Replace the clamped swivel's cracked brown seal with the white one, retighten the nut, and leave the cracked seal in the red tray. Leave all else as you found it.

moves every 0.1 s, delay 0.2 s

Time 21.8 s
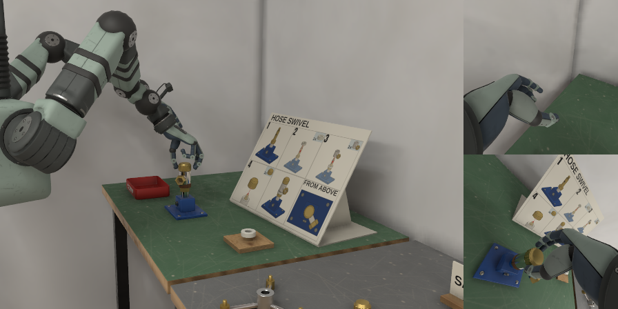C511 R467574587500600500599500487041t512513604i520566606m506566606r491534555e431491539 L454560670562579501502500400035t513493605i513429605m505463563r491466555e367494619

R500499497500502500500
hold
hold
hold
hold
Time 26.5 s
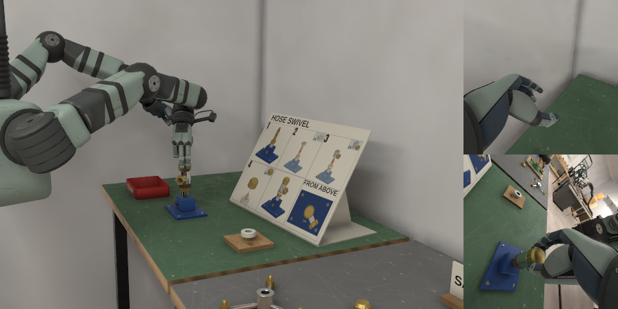C511 R468574587499600500498500400028t511519604i521559605m506561605r491536547e444515549 L454560670562579501502500400035t513493605i513429605m505463563r491466555e367494619

hold
Rt501512497i499494498m500493498
Rt499500500i501500500m501500500
R498499499500501500500i501501500m501501500
R499499499500502499500t499500500i500501500
R499500498500514499500t500500499i499501500m500501500
R499500498500535500500t500499500m500501500
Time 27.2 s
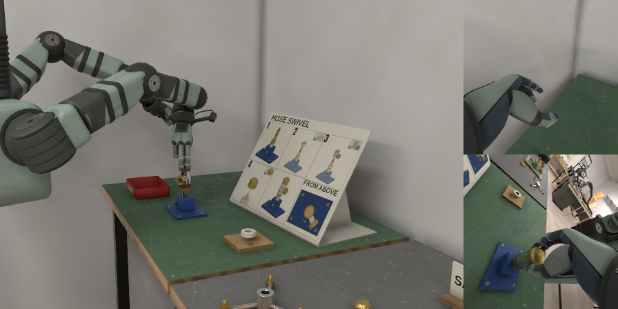C511 R468574587500600500496500400032t511517604i522560605m506562606r491536547e444515549 L454560670562579501502500400035t513493605i513429605m505463563r491466555e367494619

R500500498501551500500t500495500i500505500m500505500
R501500498501556500500t501496501i499506500r500499504
R500500498500556500500t502497500m499503499r500498505
R499499498500556500500i499501500m499500500r500498506
R499499499500556500500t501500500m499499500r500499505
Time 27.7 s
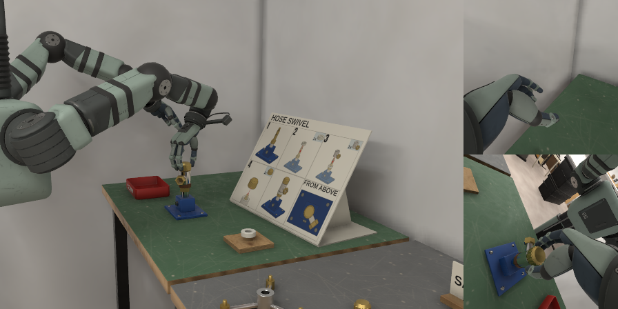C511 R468574587500600500422500438042t511513605i520566605m506567605r491535550e454514540 L455560670562579501502500400035t513493605i513429605m505463563r491466555e367494619

R499499499500555500500
R499499498500555500500m500499500
R500499498500556500500r500500501
R500499499501556499500e509483454
R499499500501556499500
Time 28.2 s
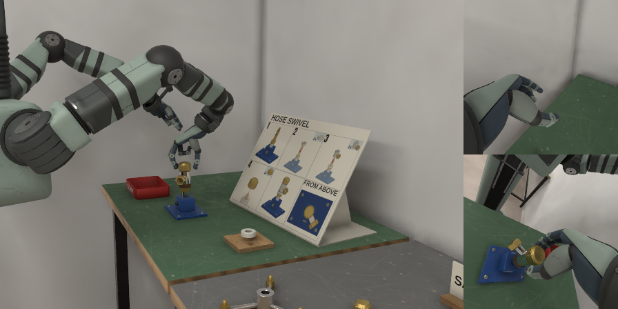C511 R468574586499600499407500536041t512513604i520566605m505566605r491534555e462503518 L454560670562579501502500400035t513493605i513429605m505463563r491466555e367494619

R499499499500556499500
R499499500500556500500
R499500500500556500500
R499500501500556499500
R499499501501556499500
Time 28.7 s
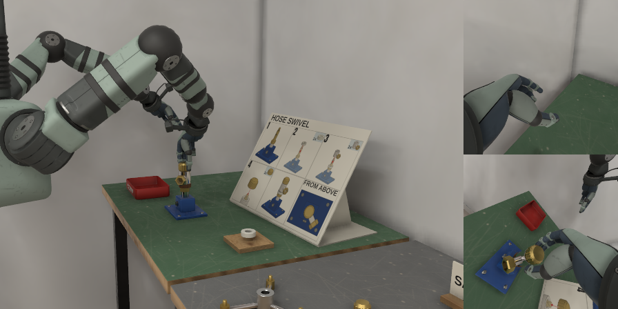C511 R467574586499600499484501599041t512513604i520566605m505566605r491534555e461494500 L455560670562579501502500400035t513493605i513429605m505463563r491466555e367494619

R499498501501556499500
R499498501500556499500
R499499501500556499500
R499499501501556500500e465498553
R499499500501557500500
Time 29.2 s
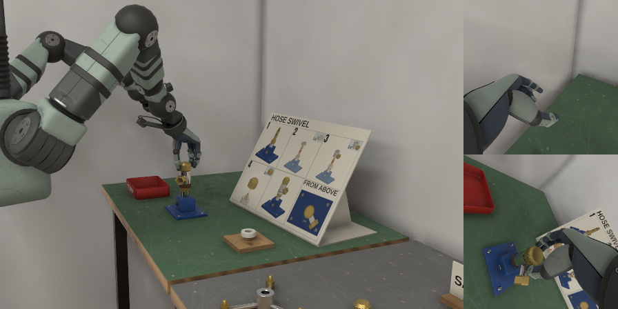C511 R467574587500600499577500564041t512513604i520566605m505566605r491534555e445484515 L454560670562579501502500400035t513493605i513429605m505463563r491466555e367494619

R500500499500557500500
R500500499500557499500
R499500499500544499500
R498500499500522500500
hold
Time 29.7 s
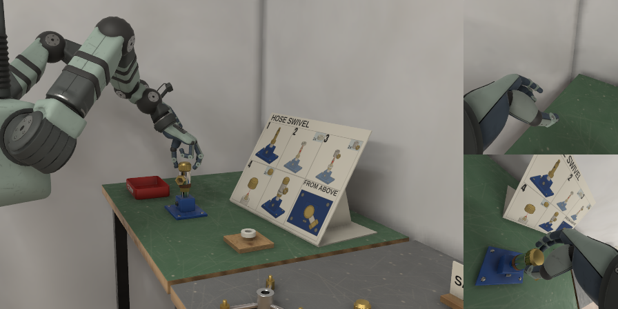C511 R467574587500600500597500477041t512512605i520566605m505566605r491534555e432490537 L454560670562579501502500400035t513493605i513429605m505463563r491466555e367494619

hold
hold
R500499499
hold
hold
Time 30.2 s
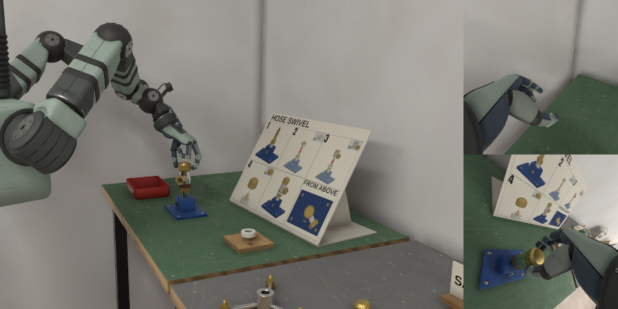C511 R467574587500600500594500467041t512512605i520566605m505566605r491534555e430493541 L454560670562579501502500400035t513493605i513429605m505463563r491466555e367494619

hold
hold
R499499498500499500500t500504500i500496500m500496500
Rt500505500i500495500m500495500
R500499499500498500500i500495500m500495500
Rt500504500i500495500m500495500
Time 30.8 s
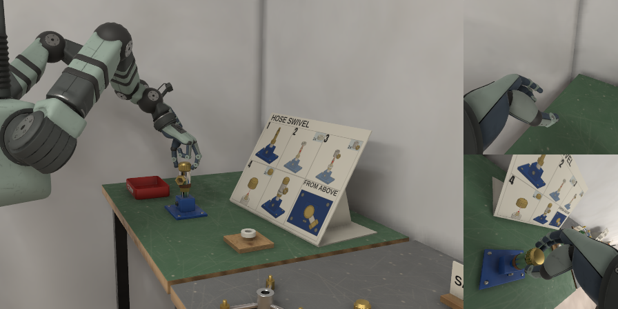C511 R467574587500600500595500468035t512515605i520563605m505563605r491534555e430492541 L454560670562579501502500400035t513493605i513429605m505463563r491466555e367494619

R500499498501498500500t501501500i500499500m500499500
Rt501510498i500496499m500496498r500500499
R500500498500498500500t502519495i499493498m500492497r500500497
R500500499500495499500t502524493i499490497m500489496
R501499498500477500500
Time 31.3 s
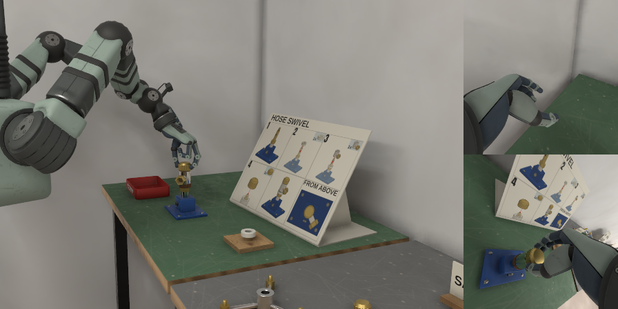C511 R467574587500600500596500471030t513517604i520559605m505560605r491534555e430492540 L454560670562579501502500400035t513493605i513429605m505463563r491466555e367494619

R501499498500457500500t501524493i499489497m500487496r500500498
R501499498500447500500r500500498e529484455
R501499498500444501500r500500498
R501499498500443501500m499489496r500500498
R501499498501443500500
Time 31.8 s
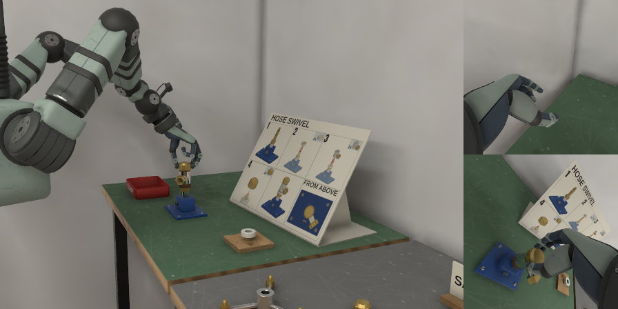C511 R467574587500600499594500533028t513518604i520558605m506559605r491534551e437486528 L454560670562579501502500400035t513493605i513429605m505463563r491466555e367494619

R502500498501444500500r500501498
R502500498501444500500
R502500498500443500500
R502500498500443500500
R502500499501443500500t498524492r500501499
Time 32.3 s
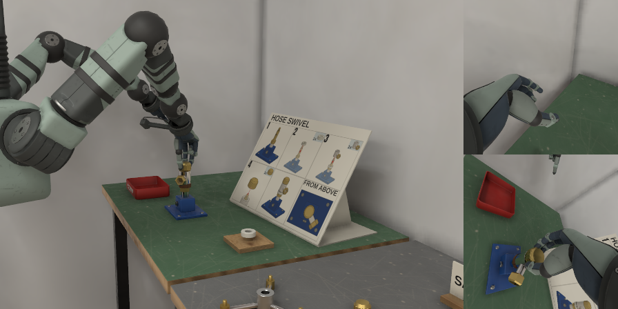C511 R467574587500600500519500598028t515518604i520558605m505559605r491534548e456489503 L454560670562579501502500400035t513493605i513429605m505463563r491466555e367494619

R503500499501443500500
R503500499500443500500
R502500500500443500500t496523492r500501499
R502500500500443500500
R502500500500443500500
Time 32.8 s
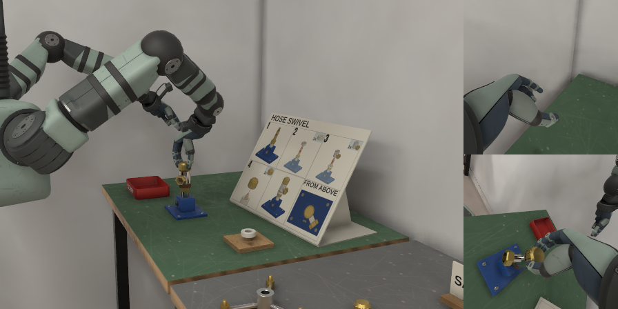C511 R467573586500600500425500566028t515519604i521559605m505560605r491535547e462498508 L454560670562579501502500400035t513493605i513429605m505463563r491466555e367494619

R501499500500443500500t496521493m500487496
R501499500500443500500
R500500501500443500500
R499499501500443500500e478520539
R499499500500442500500
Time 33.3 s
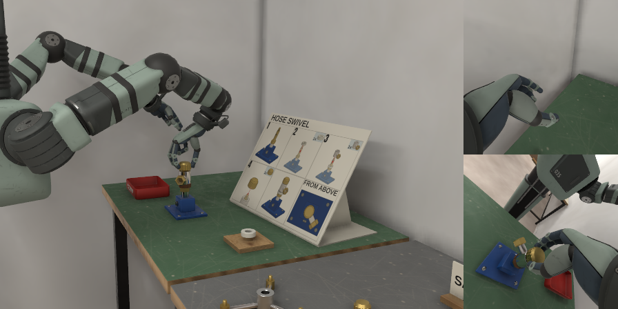C511 R467573586500600500405500469028t513520604i521560605m505561605r491536547e459509531 L454560670562579501502500400035t513493605i513429605m505463563r491466555e367494619

R499499500500442500500
R498499500501443499500
R498499499500448499500
R498499499500467500500
R498499499500487500500
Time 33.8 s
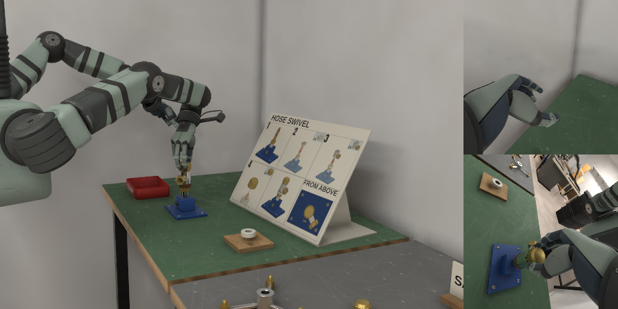C511 R468573587500600500478500402028t511520604i521559605m505561605r491536547e447514546 L455560670562579501502500400035t513493605i513429605m505463563r491466555e367494619

hold
hold
Rt500517496i499492499m500489497
R498499499500501500500t500506499i499497500m500496499
R499499499500502500500t500499500i500501500m500501500
R499499499500505500500
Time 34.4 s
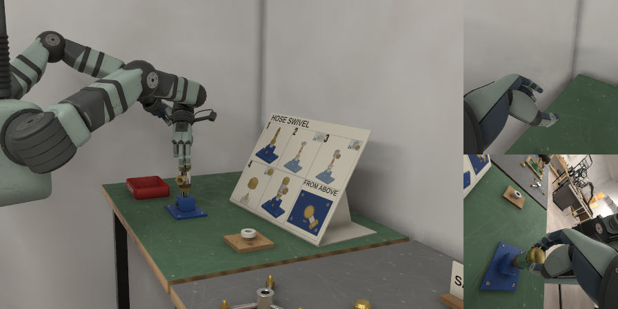C511 R468573587500600500497500400028t511519604i521559605m505561606r491536547e443514549 L454560670562579501502500400035t513493605i513429605m505463563r491466555e367494619

R499500499500524500500m500501500
R499500499500544499500t500499500i500501500
R500500498500554500500t500497500i500502500m500502500
R500500498500556500500t501495500i499504500m500504500r500499502
R499500498500557500500i499505500m500504499r500499504
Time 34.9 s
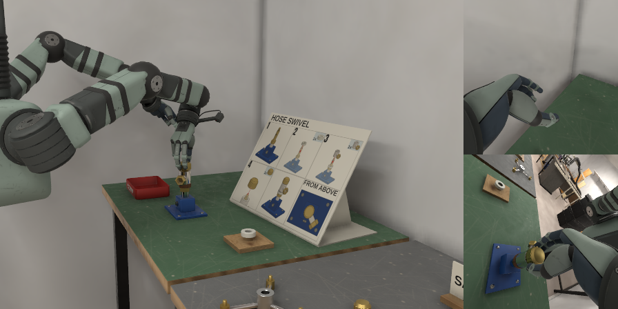C511 R467573587500600499464499407033t511517604i521562605m505563606r491536547e447514546 L454560670562579501502500400035t513493605i513429605m505463563r491466555e367494619

R499499498500556499500t501498500m500501499r500499504
R499498498500556499500i500501500r500499505
R499499499501556500500i500499500r500499504
R500499499501555500500r500499504
R500499499500556500500
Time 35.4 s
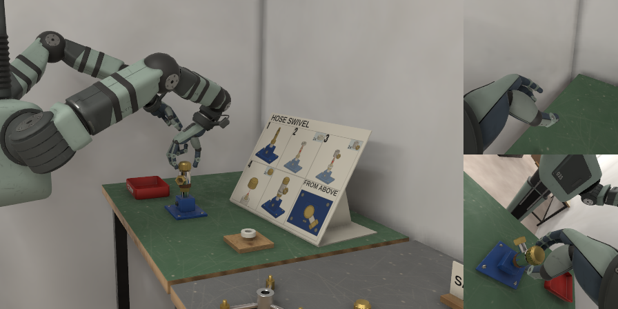C511 R467573587500600499400500496041t512513604i520567605m505566605r491535552e460506525 L454560670562579501502500400035t513493605i513429605m505463563r491466555e366494619

R499499499500556500500
R499499499500556499500e504488459
R499499500500556499500
R500500500500555499500
R500500500501556499500
